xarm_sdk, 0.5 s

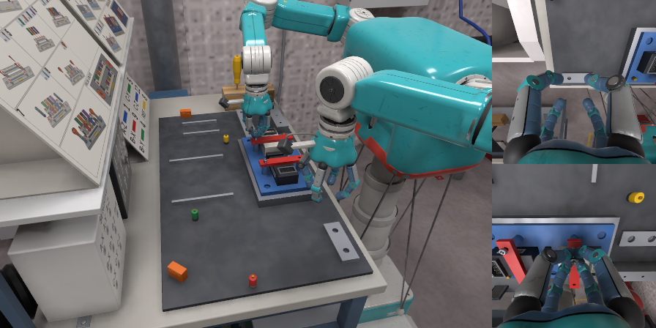R 417 -55 108, -3 -1 -100, -71 -70 3, 0, tips 0 -7 122, 7 0 123, 0 5 123, -6 0 123. L 370 309 200, 0 0 -100, 71 -71 0, 45, tips 0 29 123, 29 0 123, 0 -29 123, -29 0 123. Base. Camera 625 780 636, -17 -79 -60, -98 21 1
right.set_servo_cartesian([416.8, -54.6, 108.3, 178.4, 0.5, -45.4])
right.set_gripper_position(0)
right.move_thumb(0.0, -7.2, 122.4)
right.move_index(7.0, 0.0, 122.7)
right.move_middle(0.0, 5.5, 123.1)
right.move_ring(-5.8, 0.0, 122.9)
left.set_servo_cartesian([369.9, 309.4, 199.7, 179.9, 0.3, 44.9])
left.set_gripper_position(300)
left.move_thumb(0.0, 28.9, 123.4)
left.move_index(29.0, 0.0, 123.1)
left.move_middle(0.0, -29.0, 123.1)
left.move_ring(-28.8, 0.0, 123.2)
base.move(0.0, 0.0, 0.0)

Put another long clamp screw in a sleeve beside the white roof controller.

right.set_servo_cartesian([417.0, -54.3, 99.9, 178.5, 0.5, -45.4])
right.move_thumb(0.0, 3.8, 115.7)
right.move_index(-9.0, -3.0, 112.7)
right.move_middle(2.0, -9.5, 113.1)
right.move_ring(9.2, -3.0, 113.9)
left.set_servo_cartesian([369.9, 309.5, 199.7, 179.9, 0.3, 44.9])
left.move_thumb(0.0, 29.7, 123.0)
left.move_index(29.1, 0.0, 122.9)
left.move_middle(0.0, -29.0, 123.9)
left.move_ring(-29.1, 0.0, 123.0)
base.move(0.1, 0.0, 0.0)
